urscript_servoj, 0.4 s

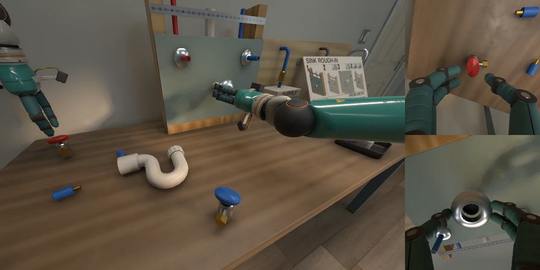R joints 41 54 -54 103 -43 -43 27, 621 -213 164, 99 17 2, -17 96 21, 64, tips 0 -42 145, 12 38 146, -12 38 146. L joints 93 47 -97 51 -72 75 -130, 608 297 105, 0 2 -100, -86 -51 -1, 39, tips 0 29 145, 12 -28 146, -12 -28 147. Torso joints 484. Base. Head -14 30. Camera 196 -22 265, 84 -21 -50, -24 -97 0
servoj([0.7146, 0.9452, -0.9378, 1.7934, -0.7586, -0.7472, 0.4745]) # right
rq_move(127) # right
set_thumb([0.000, -0.042, 0.145]) # right
set_index([0.012, 0.038, 0.146]) # right
set_middle([-0.012, 0.038, 0.146]) # right
servoj([1.6278, 0.8264, -1.6924, 0.8871, -1.2541, 1.3013, -2.2620]) # left
rq_move(175) # left
set_thumb([0.000, 0.029, 0.145]) # left
set_index([0.012, -0.028, 0.146]) # left
set_middle([-0.012, -0.028, 0.147]) # left
set_torso([0.484])
set_base([0.000, 0.000, 0.0000])
set_head([-0.2442, 0.5228])

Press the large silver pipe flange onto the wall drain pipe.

servoj([0.7369, 0.9178, -0.9333, 1.7394, -0.7643, -0.7214, 0.4823]) # right
rq_move(156) # right
set_thumb([0.000, -0.025, 0.142]) # right
set_index([0.012, 0.024, 0.144]) # right
set_middle([-0.012, 0.024, 0.145]) # right
servoj([1.6275, 0.8259, -1.6923, 0.8859, -1.2538, 1.3014, -2.2628]) # left
rq_move(176) # left
set_index([0.012, -0.027, 0.146]) # left
set_base([0.000, 0.000, 0.0005])
